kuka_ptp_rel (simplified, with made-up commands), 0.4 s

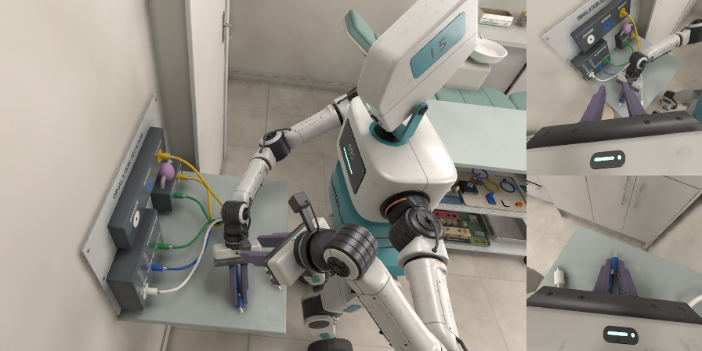R joints 61 -8 -75 64 -103 62 -36, 430 245 19, -8 60 -80, 99 14 0, 16. L joints 99 81 -56 114 -65 88 -4, 416 288 373, 44 -46 -77, -72 -69 0, 40. Torso joints 359. Base. Camera 481 648 996, -11 -66 -74, -99 6 10

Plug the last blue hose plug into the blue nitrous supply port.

R: PTP_REL {A1 3.13, A2 3.66, A3 1.50, A4 8.03, A5 -1.71, A6 1.52, A7 10.58}
R: GRIP(0.0)
